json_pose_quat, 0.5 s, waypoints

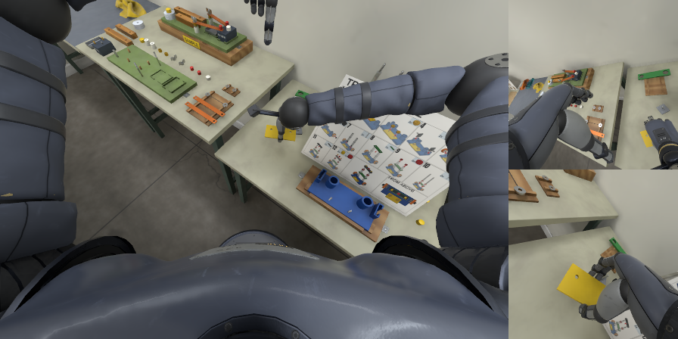R 523 -97 111, 0 0 -100, 99 -16 0, 51, tips 15 12 124, 24 78 125, 6 78 125, -10 43 56, -22 42 51. L 557 -27 424, 0 0 -100, -100 0 0, 96, tips 15 12 123, 21 -106 124, 4 -106 125, -13 -107 122, -28 -104 102. Base. Head 0 63. Camera 114 0 612, 45 0 -89, 0 -100 0
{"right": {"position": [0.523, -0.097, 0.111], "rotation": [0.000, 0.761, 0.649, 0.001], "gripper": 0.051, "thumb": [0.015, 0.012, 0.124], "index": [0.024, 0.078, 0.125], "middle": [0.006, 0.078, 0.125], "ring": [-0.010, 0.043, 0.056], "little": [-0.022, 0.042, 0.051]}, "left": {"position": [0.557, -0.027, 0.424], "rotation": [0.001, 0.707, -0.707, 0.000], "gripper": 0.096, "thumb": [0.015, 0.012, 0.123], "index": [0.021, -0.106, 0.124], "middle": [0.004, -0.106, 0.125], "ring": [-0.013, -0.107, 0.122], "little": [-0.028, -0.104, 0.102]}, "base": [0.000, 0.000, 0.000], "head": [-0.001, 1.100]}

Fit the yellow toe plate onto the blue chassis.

{"right": {"position": [0.523, -0.099, 0.110], "rotation": [0.000, 0.761, 0.649, 0.002], "gripper": 0.037, "thumb": [0.016, 0.026, 0.123], "index": [0.024, 0.070, 0.125], "middle": [0.006, 0.070, 0.123], "ring": [-0.010, 0.044, 0.055], "little": [-0.021, 0.041, 0.052]}, "left": {"position": [0.556, -0.028, 0.425], "rotation": [0.000, 0.707, -0.707, 0.000]}, "base": [-0.033, 0.004, -0.263]}
